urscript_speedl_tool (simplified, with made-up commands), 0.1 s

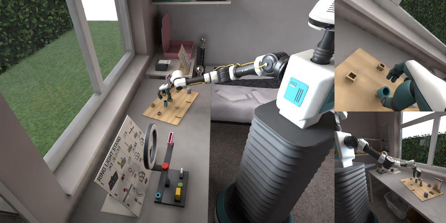R -60 908 1288, -1 100 -1, -89 0 45, 41, tips 15 19 124, 23 75 125, 6 75 125, -10 40 66, -21 39 60. Base. Camera 1002, -3 63 78, 100 4 0

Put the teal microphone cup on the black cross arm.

speedl(in_tool([-0.008, 0.007, 0.004, 0.03, -0.08, 0.06]), a=5)
rq_move(146)
set_thumb([0.000, 0.000, 0.000])
set_index([0.000, 0.000, 0.000])
set_middle([0.000, 0.000, 0.000])
set_ring([0.000, 0.000, 0.000])
set_little([0.000, 0.000, 0.000])
set_base([0.000, 0.000, 0.00])
